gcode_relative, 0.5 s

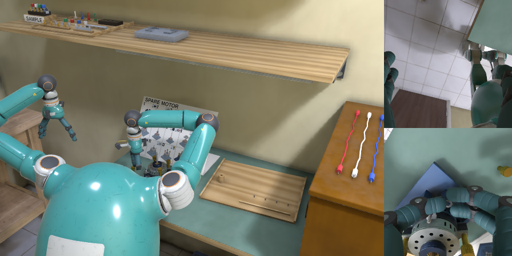R 368 16 956, 2 1 -100, 87 50 2, 1, tips 0 -11 129, 12 6 130, -12 10 132. L 320 341 1094, 0 0 -100, 0 -100 0, 126, tips 0 75 145, 12 -74 147, -12 -74 147. Camera -834 -500 1815, 86 20 -46, 22 -98 0

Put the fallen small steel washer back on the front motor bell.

T1 G91 G1 X-12.4 Y-34.7 Z13.0 A-0.3 B0.2 C29.6 S0.0
T1 M100 (middle) 0.0 -1.0 -0.6
